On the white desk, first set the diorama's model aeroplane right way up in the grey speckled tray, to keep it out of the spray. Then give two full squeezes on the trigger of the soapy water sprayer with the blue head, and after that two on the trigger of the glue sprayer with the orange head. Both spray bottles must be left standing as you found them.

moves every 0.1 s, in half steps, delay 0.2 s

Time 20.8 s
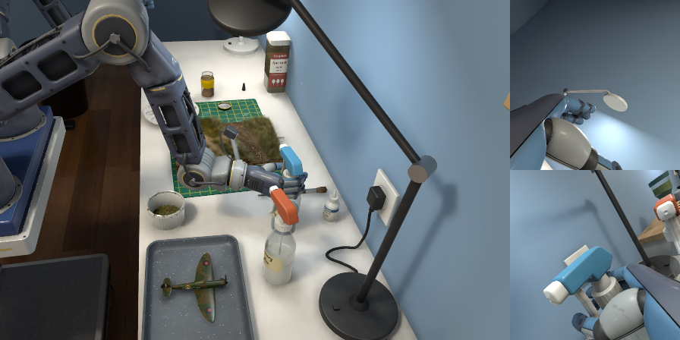C538 R528642430584512553553500415027t515517603i517561604m504553603r490562601e445564423 L422606565596483476484538409081t513510603i518411604m503411605r489410602e339554544

Rt498490500i500507499m499510501r500504499
Rt500502500i500494500r500496500
Rt500506501i500491501
Rt500506501i500494501m500501500
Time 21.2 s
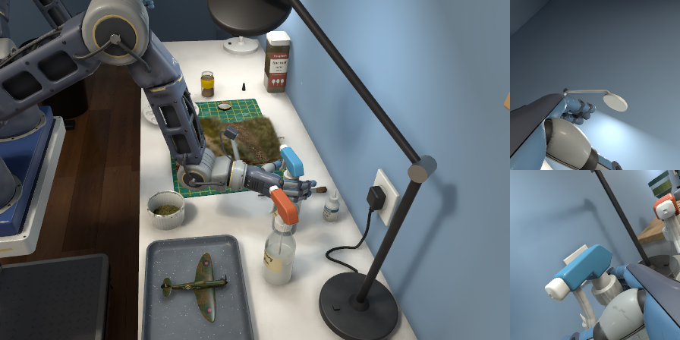C538 R528642430584512553553500415072t512495604i517585604m503575605r490581601e445564423 L422606565596483476484538409081t513510603i518411604m503411605r489410602e339554544

Rm500501500
hold
Rt500501500
Rt500508500i500492500m500490500r500489501
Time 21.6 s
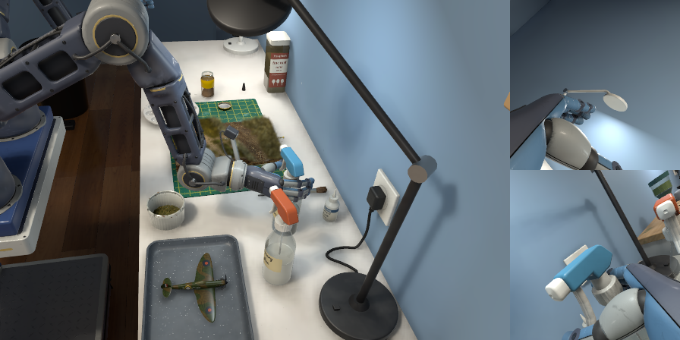C538 R528642430584512553553500415062t512501605i517577606m503576605r490578602e445564423 L422606565596483476484538409081t513510603i518411604m503411605r489410602e339554544

Rt500510500i500489500m500488500r500487501
Rt500497500i500494500m500488500r500488500
Ri500505500m500488500r500488500
Rm500487500r499501500
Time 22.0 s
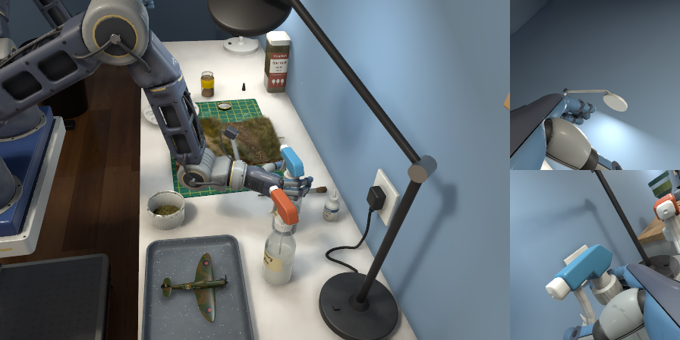C538 R528642430584512553553500415049t513506605i517569606m503567606r490567603e445564423 L422606565596483476484538409081t513510603i518411604m503411605r489410602e339554544

Rt500513500i500493499m500499499r500498500
Rt501529497i500481498m500500498r500496499
Rt502540492i500476496m500498497
Rt502531492r500492498
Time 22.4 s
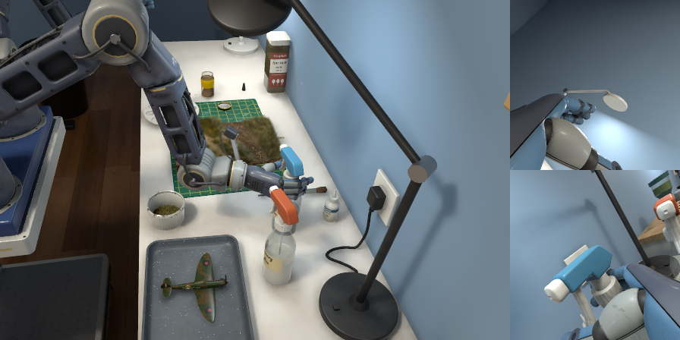C538 R528642430584512553553500415044t513506605i517568605m503557605r490564603e445564423 L422606565596483476484538409081t513510603i518411604m503411605r489410602e339554544

Rt502525491i500481495m501487497r500490497
Rt502515494m501488498r500490498
Rt500507499i499491499m500493500r500493499
Rt500507499i499494500
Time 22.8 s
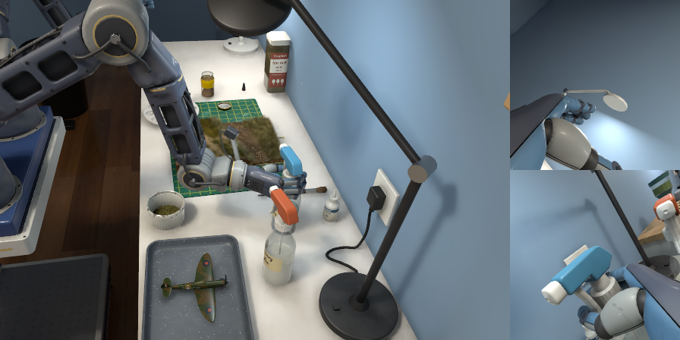C538 R528642430584512553553500415007t514531601i518551602m504549602r490557600e445564423 L422606565596483476484538409081t513510603i518411604m503411605r489410602e339554544

Rt500509497r500494499
Rt501515495i500491497
Rt502518493i500490496m500499499
Rt502520493i499489496m500498499r500494499
